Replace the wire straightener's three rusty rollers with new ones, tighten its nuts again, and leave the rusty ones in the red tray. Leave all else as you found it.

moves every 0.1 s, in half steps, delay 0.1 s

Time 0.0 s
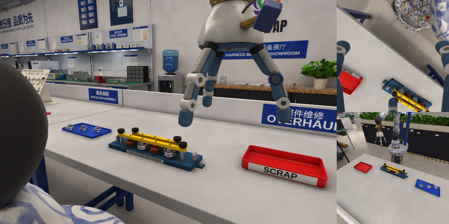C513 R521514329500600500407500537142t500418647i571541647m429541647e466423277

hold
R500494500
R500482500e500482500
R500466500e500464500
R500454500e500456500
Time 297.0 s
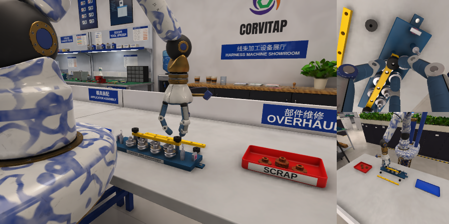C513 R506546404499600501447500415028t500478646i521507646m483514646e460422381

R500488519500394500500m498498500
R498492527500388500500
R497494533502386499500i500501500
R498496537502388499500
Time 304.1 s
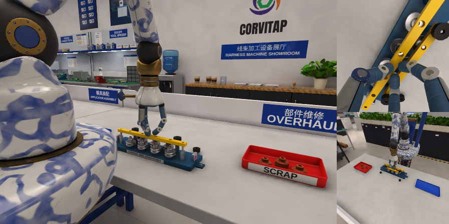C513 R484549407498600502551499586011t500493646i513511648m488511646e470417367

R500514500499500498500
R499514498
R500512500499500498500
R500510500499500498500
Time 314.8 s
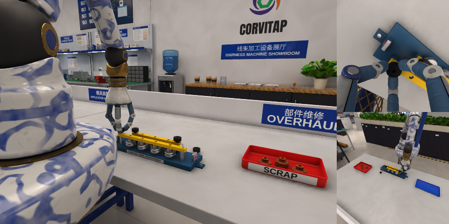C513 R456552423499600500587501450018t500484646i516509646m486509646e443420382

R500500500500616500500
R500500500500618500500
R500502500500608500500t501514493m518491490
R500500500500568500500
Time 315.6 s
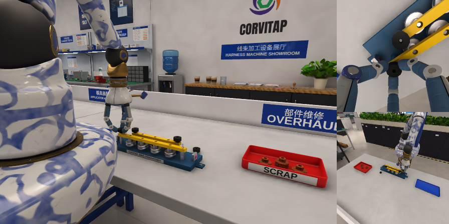C513 R456552424499600500486500401018t500484646i517508646m486509646e432423384

R501498497500496500500t500504499i494497498m505498498
R502498496500492500500t500499500i501500500m500501500
R502498496500490500500t500499500i501500500m499501500
R502498499500482500500t500499499i502501500m499502500
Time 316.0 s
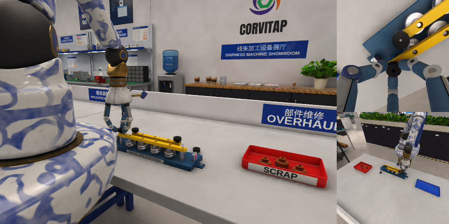C513 R456551423499600500489500401021t500482647i517509646m485509646e432422383

R502500499500444500500t500499499i502501500m499502500
R502500499500404500500t500498499i503502500m499502499
R500500500500386500500i501501499
R500498500500380500500i501500500
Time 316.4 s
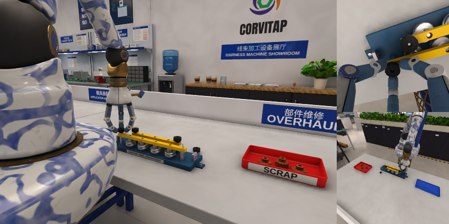C513 R456551423499600500529500404025t500480646i520510646m483511646e436421383

R500498500500380500500
R500500500500382500500t500499501i500501501m498501501
R500500500500382500500
R500498500500382500500t500499501m498500501
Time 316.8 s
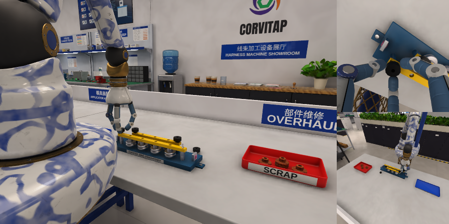C513 R456551423499600500593501462028t500478646i521510646m482511646e443420382

R500498500500384500500t500499500i500501500m498500500
R500500500500380500500t500499500
R500500500500382500500
R500500500501382502500e545502493
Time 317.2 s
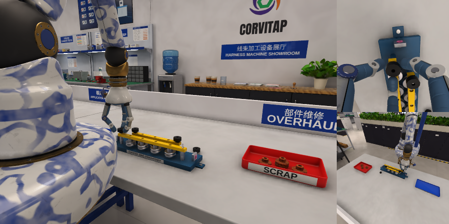C513 R456551423500600500587500549030t500477646i520512647m480512646e450420380

R502500499500382500500
R502500499500382500500
R498500501500384500500
R500500500500384500500
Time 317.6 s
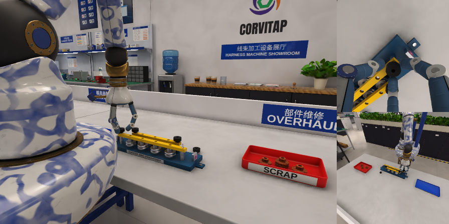C513 R456551423500600500516500599031t500477646i520512647m480512646e459420379

R502500499500382500500
R500500500500382500500
R500500500500382500500
R500500500499382498500
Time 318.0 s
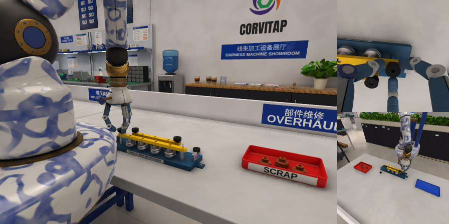C513 R456551423499600501434499575031t500477646i520512647m480512646e467421378

R500500500500382500500
R500500500500380500500
R502500499500384500500
R499500498500382500500
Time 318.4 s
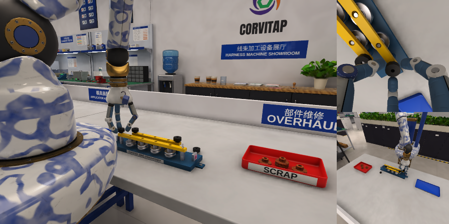C513 R456551423500600500400500496031t500477646i520512647m480512646e475424376

R499500498500382500500
R500500500500382500500e547524492
R500500500502384499500
R500500500500382500500
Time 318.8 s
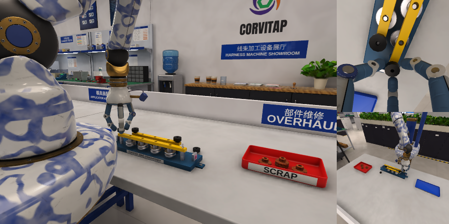C513 R457551423500600500440500420031t500477646i520512647m480512646e485429375

R500500500500382500500
R500500500500390500500
R500500500500430500500
R500500500500474500500
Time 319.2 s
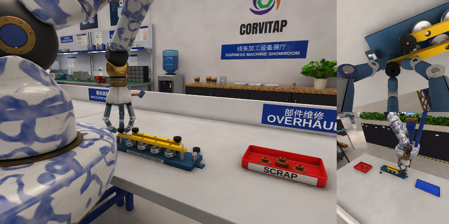C513 R457551423500600500522500403031t500477646i520512647m480512646e493434373

hold
hold
R501500497500500500500t500502500i497498500m502499500
R499500498500498500500t500505500i495497500m504498500
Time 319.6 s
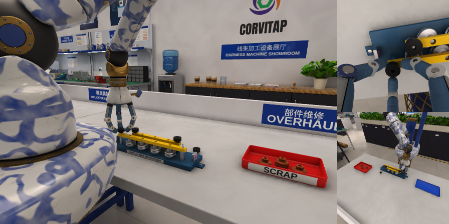C513 R457551423500600500534500406031t500477646i520512647m480512646e494435373

R500498500
R500498500500504500500t500505500i495497500m504498500
R500500500500506500500t500499500i500500499m504498500
R500500500500514500500t500499500i500500499m504498500
